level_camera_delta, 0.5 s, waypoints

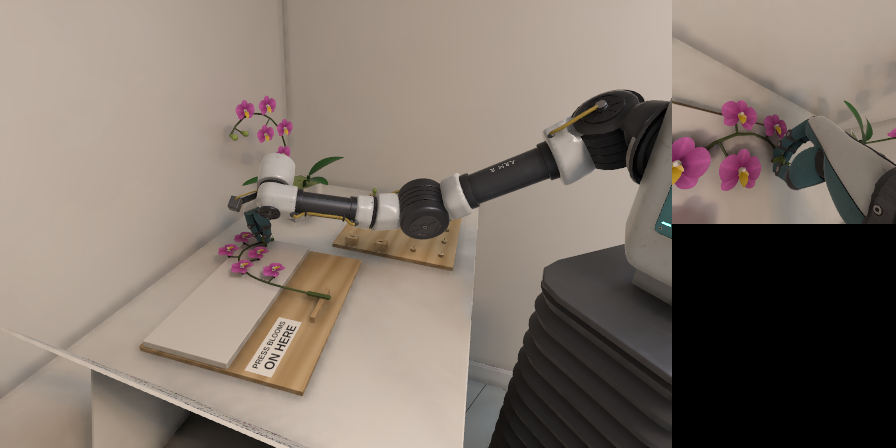R -174 473 835, 15 98 11, -70 3 71, 6, tips 16 36 124, 25 55 125, 6 57 125, -10 43 56, -22 42 50. Base. Camera 1333, 1 46 89, 100 -2 0

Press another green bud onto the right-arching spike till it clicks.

R501503500500500500527t499488500i500514500m500513500r500498505l500498504 B500500500
